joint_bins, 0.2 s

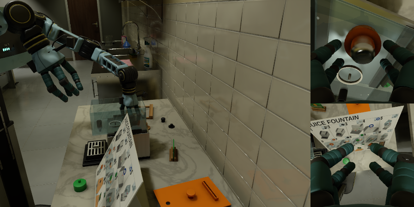R joints 91 78 -82 128 -103 75 -49, 475 -270 1208, 46 8 -89, 17 -98 0, 25, tips 19 -21 131, 19 20 131, -19 21 131, -19 -21 131. L joints 58 20 -76 62 -117 78 -11, 541 123 932, 0 0 -100, 60 -80 0, 66, tips 18 41 131, 19 -41 131, -19 -41 131, -19 41 131. Torso joints 873. Base. Camera 787 -862 1423, -12 92 -38, 99 12 -1

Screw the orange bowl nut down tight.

128 128 128 128 128 128 128 58 128 128 128 128 128 128 128 128 128 128 128 128 128 128 128 128 128 128 129 151 128 128 128 128 128 128 128 128 128 128 128 128 128 128 128 128
